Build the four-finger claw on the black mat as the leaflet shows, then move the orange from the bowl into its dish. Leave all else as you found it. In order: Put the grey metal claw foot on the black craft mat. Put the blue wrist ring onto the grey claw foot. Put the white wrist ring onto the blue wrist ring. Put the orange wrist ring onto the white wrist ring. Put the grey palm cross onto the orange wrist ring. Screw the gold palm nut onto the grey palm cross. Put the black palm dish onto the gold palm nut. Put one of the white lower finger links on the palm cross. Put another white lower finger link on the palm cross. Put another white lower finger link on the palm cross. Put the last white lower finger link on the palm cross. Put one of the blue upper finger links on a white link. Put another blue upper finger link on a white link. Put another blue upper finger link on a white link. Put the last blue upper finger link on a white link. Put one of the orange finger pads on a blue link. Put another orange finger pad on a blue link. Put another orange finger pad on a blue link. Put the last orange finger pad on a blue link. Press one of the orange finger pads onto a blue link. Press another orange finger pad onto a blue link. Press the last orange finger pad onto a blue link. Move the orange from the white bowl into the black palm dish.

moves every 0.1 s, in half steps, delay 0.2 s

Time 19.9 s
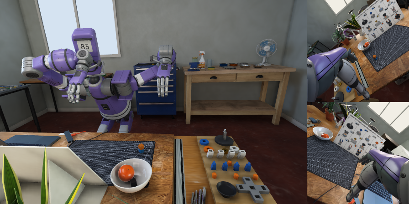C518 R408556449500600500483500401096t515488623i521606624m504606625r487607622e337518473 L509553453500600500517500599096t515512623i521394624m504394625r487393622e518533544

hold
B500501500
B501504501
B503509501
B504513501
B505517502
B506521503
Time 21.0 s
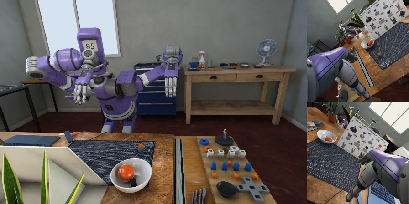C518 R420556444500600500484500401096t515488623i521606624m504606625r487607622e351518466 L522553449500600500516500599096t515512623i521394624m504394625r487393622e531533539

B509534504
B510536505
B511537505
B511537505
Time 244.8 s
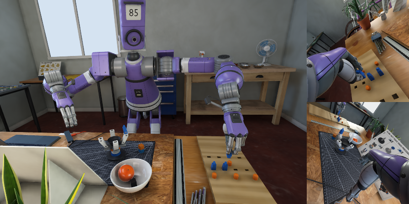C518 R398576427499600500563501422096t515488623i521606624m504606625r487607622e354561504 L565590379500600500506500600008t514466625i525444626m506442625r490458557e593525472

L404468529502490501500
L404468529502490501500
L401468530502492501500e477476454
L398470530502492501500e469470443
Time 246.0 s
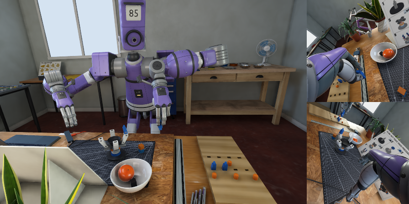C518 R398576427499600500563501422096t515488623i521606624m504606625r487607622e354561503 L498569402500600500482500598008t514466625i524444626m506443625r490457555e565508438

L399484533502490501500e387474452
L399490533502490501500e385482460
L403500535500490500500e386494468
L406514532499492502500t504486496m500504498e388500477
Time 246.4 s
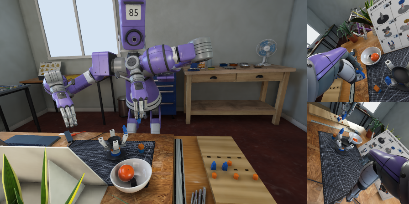C518 R398576427499600500563501422096t515488623i521606624m504606625r487607622e354561503 L476565410500600500474500597008t514466625i524444626m506443625r490457555e540502427

L411532532499492502500
L423544527500492500500
L441548521502494501500
L460542515
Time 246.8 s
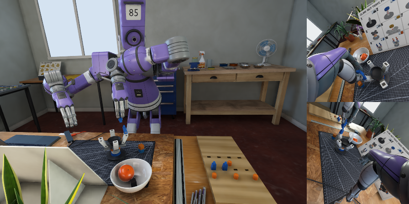C518 R398576427499600500563501422096t515488623i521606624m504606625r487607622e354561504 L456569417500600500468500595008t514466625i524444626m506443625r490457555e516505423

L477530509499498502500
L489516503
hold
hold
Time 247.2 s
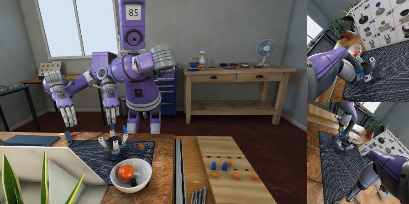C518 R398576427499600500563501422096t515488623i521606624m504606625r487607622e354561504 L448577420499600500465500594008t515466625i524444626m506443625r490457555e509510423

L500500500
hold
L500500500500498500500
L500500500502494501500
L502502501503490504500
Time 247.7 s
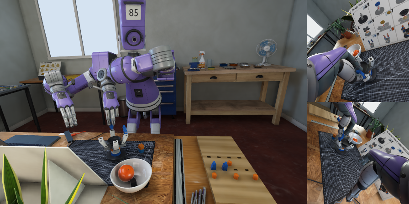C518 R398576427499600500563501422096t515488623i521606624m504606625r487607622e354561504 L448578420499600500464500593008t515466625i524444626m506443625r490457555e508510423

L503504499502486505500
L503504499502486505500
L503502499500490504500e500500500
L501502498501494503500
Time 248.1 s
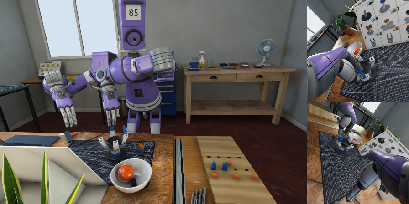C518 R398576427499600500563501422096t515488623i521606624m504606625r487607622e354561504 L448578420496600501456497590008t515466625i524444626m506443625r490457555e509512423

L500502500
hold
hold
L500498500
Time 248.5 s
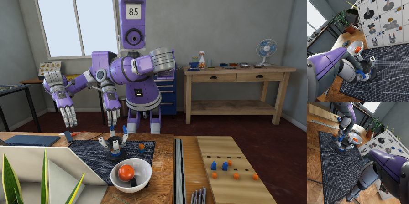C518 R398576427499600500563501422096t515488623i521606624m504606625r487607622e355561504 L448579420495600502454496589008t515466625i524444626m506443625r490457555e509512423

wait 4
L500504500498498499500
L500508500498496499500
L500510500
L500512500500498500500
L500512500
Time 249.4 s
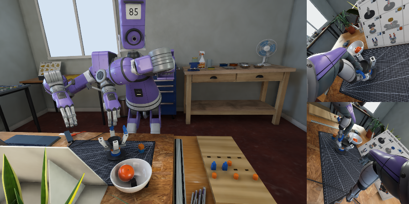C518 R398576427499600500563501422096t515488623i521606624m504606625r487607622e354561504 L448580420495600501452497588008t515466625i524444626m506443625r490457555e508512423

L500508500t505486496m500503499
hold
hold
L500500500t503489497i499507497m500503499
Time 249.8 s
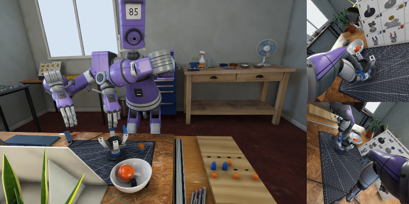C518 R398576427499600500563501422096t515488623i521606624m504606625r487607622e354561504 L448582420495600501452497588008t515466625i524443627m506442625r490457555e508513422

Lt501496499i500503499m500501499
Lt500501500i499500500m500499500
Lt500502500i499499500
Lt500502500i499498500m500498500
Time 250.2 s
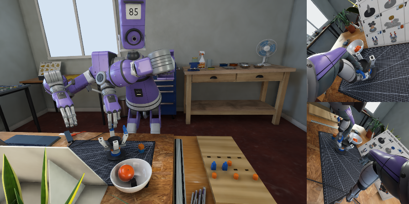C518 R398576427499600500563501422096t515488623i521606624m504606625r487607622e354561504 L448582420495600501452497588009t515466625i525443626m506442625r490457555e508513422

Lt500502500i500498500m500497500
Lt500505500i500493500m500494500r500501502
Lt500508499i500489499m500490500r500501505
Lt500505499i500491499m500493500r500503506
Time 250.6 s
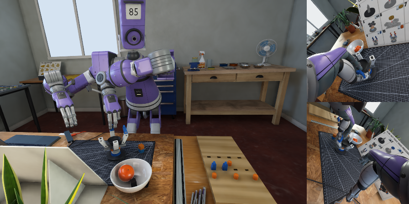C518 R398576427499600500563501422096t515488623i521606624m504606625r487607622e355561504 L448582420495600501452497588015t515470625i524440627m506439625r490457555e508513422

Li500496499r500502506
Lr500501505
Lr500500504
hold
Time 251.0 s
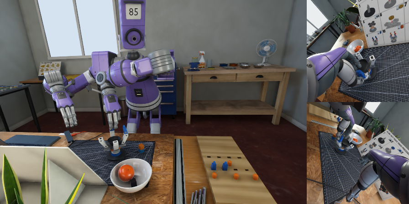C518 R398576427499600500563501422096t515488623i521606624m504606625r487607622e355561504 L448582420495600501452497588029t515475624i524431625m506431625r490460562e508513422

hold
hold
L500498500
L500494500
L503482499
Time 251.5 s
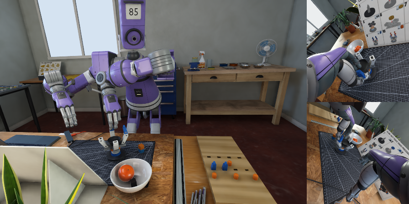C518 R398576427499600500563501422096t515488623i521606624m504606625r487607622e355561504 L448581420495600501452497588029t515475624i524431625m506431625r490460566e508513422

L509472496
L525466491498504499500
L541462486498506499500e553466503
L564466477500510500500
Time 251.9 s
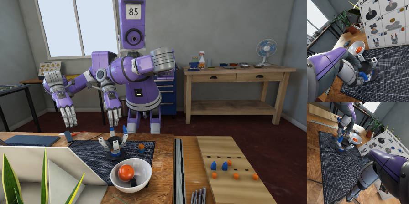C518 R398576427499600500563500422096t515488623i521606624m504606625r487607622e355561504 L451576419495600500453498588029t515475624i524431625m506431625r490460566e511510422

L580478472500512500500
L591488468498512499500
L594500468499514497500e611496522
L594506468499514497500e613502530
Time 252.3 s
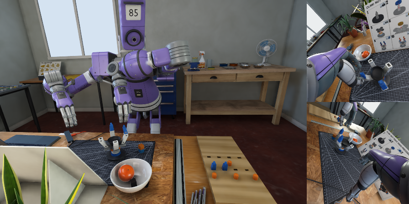C518 R399576427499600500563500422096t515488623i521606624m504606625r487607622e354561504 L467571413495600500460498592029t515475624i524431625m506431625r490460566e532506424

L594512468499514497500e609512537
L594516468501514498500e605516546
L594520468500512500500e603520554
L594522468498512499500e596528559
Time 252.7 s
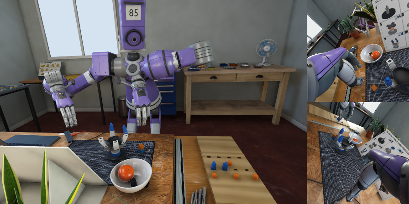C518 R398576427500600500563500422096t515488623i521606624m504606625r487607622e354561504 L488573406497600500471499596029t515475624i524431625m506431625r490460566e556508432

L594524468499514497500e588528564
L593524469499514497500e578526568
L591524468498514499500e568528569
L594528468500512500500e561528570
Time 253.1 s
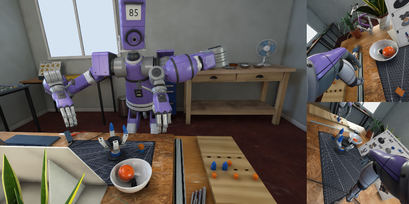C518 R399576427500600500563500422096t515488623i521606624m504606625r487607622e354561504 L508578398498600500481500598029t515475624i524431625m506431625r490460566e576514445

L594528468500512500500e551526567
L594528468498514499500e540526562
L594530468498514499500e532522555
L590532470499512497500
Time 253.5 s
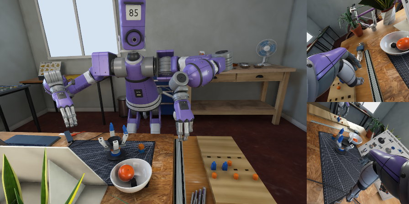C518 R398576427500600500563500422096t515488623i521606624m504606625r487607622e354562504 L529584391498600500491500600029t515475624i524431625m506431625r490460566e587520460

L588532469499512497500
L589534468498514499500
L588534469498514499500
L579530474498512499500
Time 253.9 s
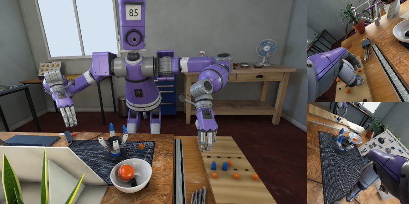C518 R398576427499600500563500422096t515488623i521606624m504606625r487607622e354561504 L549592383499600500501500600029t515475624i524431625m506431625r490460566e592524468

L566526478498508499500
L547520484501506498500
L530514491501504498500
L514506494
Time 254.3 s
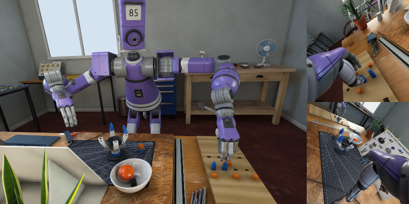C518 R399576427499600500563500422096t515488623i521606624m504606625r487607622e354561504 L563597378499600500509500600029t515475624i524431625m506431625r490460566e592525469

hold
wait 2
L500500500
hold
L500506500
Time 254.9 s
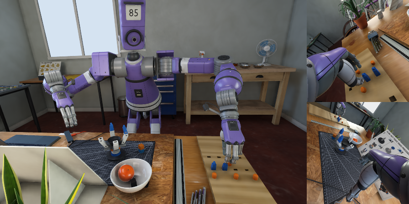C518 R398576427499600500563501422096t515488623i521606624m504606625r487607622e354561504 L565598377500600500509500600029t515475624i524431625m506431625r490460566e592525468

L500512500
L497520501
L497528501
L498530499500502500500
L500528500
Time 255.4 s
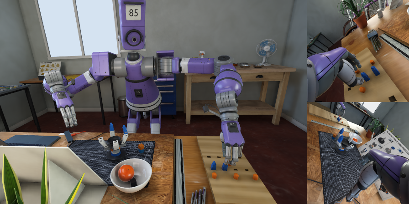C518 R398576427499600500563501422096t515488623i521606624m504606625r487607622e354561504 L565602378500600500509500600029t515475624i524431625m506431625r490460566e591526467

L500520500
L499512502
L500504500
hold
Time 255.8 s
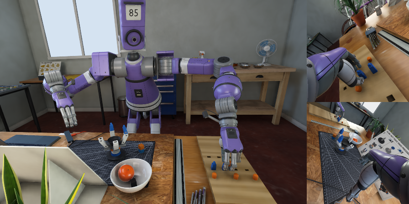C518 R398576427499600500563501422096t515488623i521606624m504606625r487607622e354561504 L564607377500600500510500600029t515475624i524431625m506431625r490460566e591527466

hold
Lt500498500i500503500m500502500
Lt500496500i500505500m500505500
Li500505500
Lt500497500i500505500m500505500
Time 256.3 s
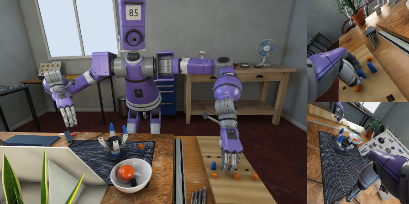C518 R398576427499600500563501422096t515488623i521606624m504606625r487607622e354561504 L564607377500600500510500600025t515474624i524434625m506433625r490460566e591527466

Lt500497500i500505500m500505500
Lt500497500i500505500m500505500
Lt500497500i500505500m500505500
Lt500497500i500505500m500505500
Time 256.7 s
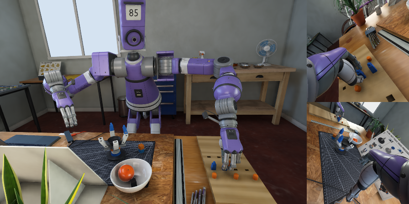C518 R398576427499600500563501422096t515488623i521606624m504606625r487607622e354561504 L564607377500600500510500600015t515470624i524440626m506440625r490460566e591527466

Lt500496500i500506500m500505500
Lt500501500i499500500m500505500
Lt500496499i499503499m500501499
Lt501491498i498504498m500502498r500499498
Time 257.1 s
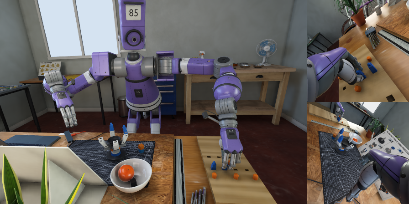C518 R398576427499600500563501422096t515488623i521606624m504606625r487607622e354561504 L564607377500600500510500600010t515469625i524443626m506444626r490460566e591527466

Lr500500497
L500496500i499505498m500504498r500500497
L500490500i499506498r500500497
L498476499t501491497r500500497
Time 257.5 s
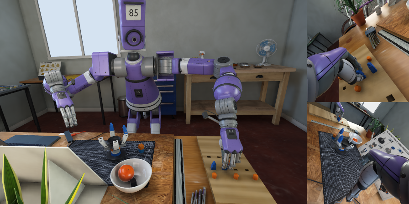C518 R398576427499600500563501422096t515488623i521606624m504606625r487607622e354561504 L565607378500600500510500600009t515468624i523443626m506444625r490460563e591527466

L496462500500502500500
L487448502500510500500r500499497
L475442505500518500500
L456446506500530500500
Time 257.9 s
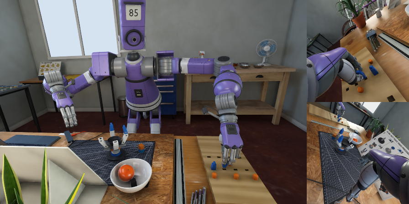C518 R398576427499600500563501422096t515488623i521606624m504606625r487607622e354561504 L564601378500600500512500599009t515468624i524444626m506444625r490460560e591527467

L442452508500542500500r500499498
L434464510500548500500t501490498
L428472512500552500500t501489497i499506498r500499498
L424478512500554500500t501488497m499505498e490486472
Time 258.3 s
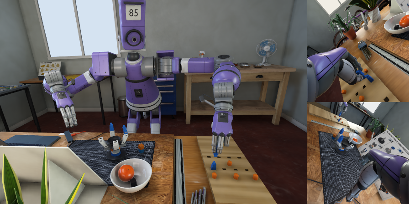C518 R398576427499600500563501422096t515488623i521606624m504606625r487607622e354561504 L553589379500600499537501593009t515468624i524444626m506444625r490458557e592525469

L425482510501554498500r500499499
L426482511501554498500
L426482513502554501500i499507498m500505498
L426482511502552501500
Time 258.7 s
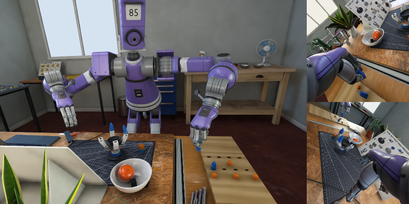C518 R398576427499600500563501422096t515488623i521606624m504606625r487607622e354561504 L535584383501600499575500567008t515467624i524444626m506444625r490457556e588522461

L426486511500552500500
L424486512500554500500e467490451
L426486513500554500500
L428486512500552500500
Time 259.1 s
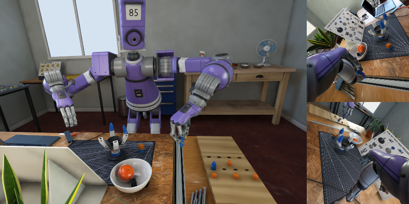C518 R399576427499600500563501422096t515488623i521606624m504606625r487607622e354561504 L518580386501600499595500531008t515468624i525444626m506444625r490457556e582521451

L426490513503554499500
L424490512501554498500
L425490510500554500500e437496444
L426490511500554500500e431496446
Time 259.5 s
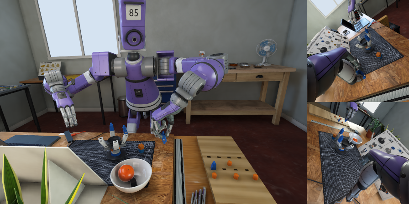C518 R398576427499600500563501422096t515488623i521606624m504606625r487607622e354561504 L502578389501600499600499490008t515468624i525444626m506444625r490457556e571521440

L426492513501552498500e428500451
L426494513501552498500e419502451
L426494511500552500500e415502456
L424496512500554500500e408500461
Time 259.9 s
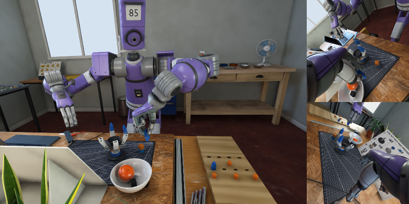C518 R399576427499600500563501422096t515488623i521606624m504606625r487607622e354561503 L485576392501600499587498451008t515468624i525444626m506444625r490457556e555520429

L426498513501552498500
L426502513501552498500t503488496
L429504510501550498500
L438506511501544498500
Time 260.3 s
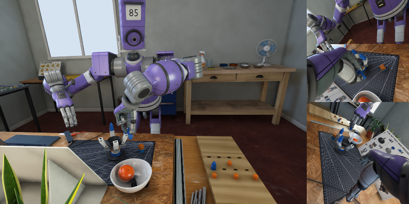C518 R398576427499600500563501422096t515488623i521606624m504606625r487607622e354561503 L469575395501600499561499421008t515468624i525444626m506444625r490457556e533522422

L452510509500534500500
L470510505500522500500
L483508502498512499500
L493504501
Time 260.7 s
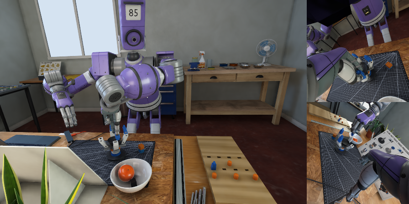C518 R398576427499600500563501422096t515488623i521606624m504606625r487607622e354561503 L458577397502600500537499407008t515467624i525444626m506445625r490457556e516524421

hold
hold
L501500498500498500500
L498502499502496501500
L498504499501494503500e506494501
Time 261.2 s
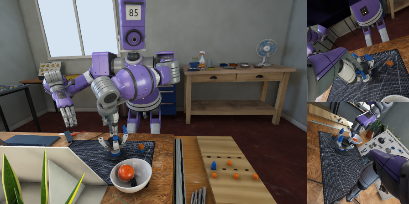C518 R398576427499600500563501422096t515488623i521606624m504606625r487607622e354561504 L457578397502600499536498407008t515467624i525444626m506445625r490457556e515524421

L498504499499492502500e509494500
L499502497499494502500
L498502499502496501500
hold
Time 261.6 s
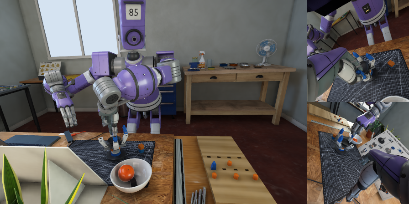C518 R399576427499600500563501422096t515488623i521606624m504606625r487607622e354561504 L457578397501600499540499408008t515467624i525444626m506445625r490457556e516524421

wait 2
L500502500
hold
L499504502
L499508502498500499500
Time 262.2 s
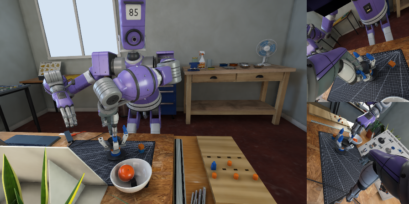C518 R398576427499600500563501422096t515488623i521606624m504606625r487607622e354561504 L456579397501600500541500409008t515467624i525444626m506445625r490457556e516524421

L500512500
L500514500
L499510502i498508497m500504499
L499506502
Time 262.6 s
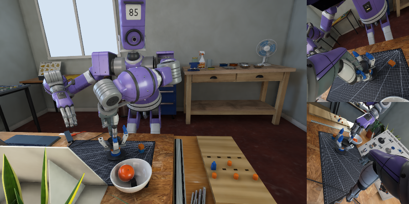C518 R398576427499600500563501422096t515488623i521606624m504606625r487607622e354561504 L456581397501600499541499409008t515467624i525444626m506445625r490457556e516525421

L500504500
hold
hold
Lt501491498i498505498m500503499
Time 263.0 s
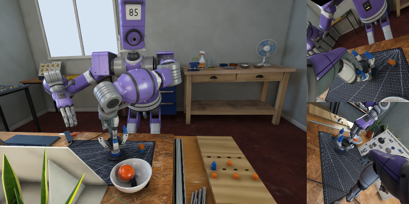C518 R398576427499600500563501422096t515488623i521606624m504606625r487607622e354561504 L456582397501600499541499409008t515468624i525444626m506445626r490457556e516526421

Lt500497499i499502499m500501499
Lt500501500i500499500m500499500
Lt500501500
Lt500501500i500498500m500498500
